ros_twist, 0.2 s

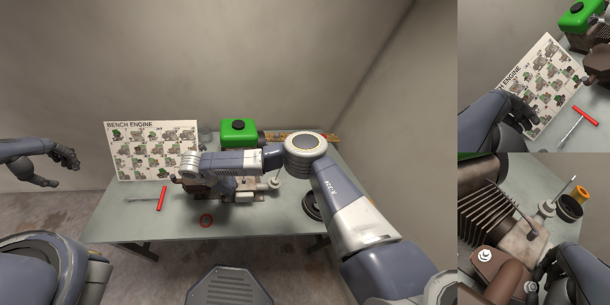R 424 53 109, 5 11 -99, 18 -98 -10, 6, tips 16 32 107, 18 61 107, 6 43 67, -9 40 59, -21 40 54. L 297 437 362, 0 -1 -100, -99 17 0, 35, tips 15 -22 124, 21 -72 126, 4 -72 125, -13 -73 121, -28 -74 110. Base. Head 5 47. Camera 112 9 677, 68 5 -73, 8 -100 0

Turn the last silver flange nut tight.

right_twist: {linear: {x: 0.000, y: -0.002, z: 0.002}, angular: {x: -0.01, y: 0.00, z: 0.12}}
right_gripper: {position: 0.006}
right_thumb: {thumb_x: 0.005, thumb_y: 0.003, thumb_z: -0.005}
right_index: {index_x: 0.000, index_y: 0.000, index_z: 0.000}
right_middle: {middle_x: 0.000, middle_y: 0.000, middle_z: 0.000}
right_ring: {ring_x: 0.000, ring_y: 0.000, ring_z: 0.000}
right_little: {little_x: 0.000, little_y: 0.000, little_z: 0.000}
left_twist: {linear: {x: 0.000, y: 0.000, z: 0.000}, angular: {x: 0.00, y: 0.00, z: 0.00}}
left_gripper: {position: 0.035}
left_thumb: {thumb_x: 0.000, thumb_y: 0.000, thumb_z: 0.000}
left_index: {index_x: 0.000, index_y: 0.000, index_z: 0.000}
left_middle: {middle_x: 0.000, middle_y: 0.000, middle_z: 0.000}
left_ring: {ring_x: 0.000, ring_y: 0.000, ring_z: 0.000}
left_little: {little_x: 0.000, little_y: 0.000, little_z: 0.000}
cmd_vel: {linear: {x: 0.000, y: 0.000}, angular: {z: 0.00}}
head: {pan: 0.00, tilt: 0.00}
